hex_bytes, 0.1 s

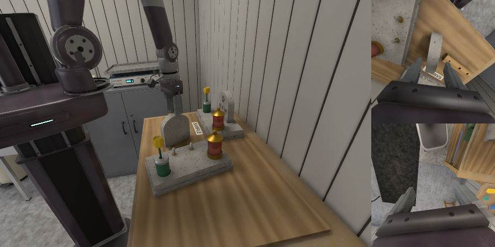R -370 112 122, 0 100 0, 87 0 50, 94. L -72 290 657, 0 100 -1, -57 0 82, 56. Base. Camera 460, -3 48 88, 100 7 0

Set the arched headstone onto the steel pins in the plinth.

8008008008008008000007FE7F8833800800800682800800800
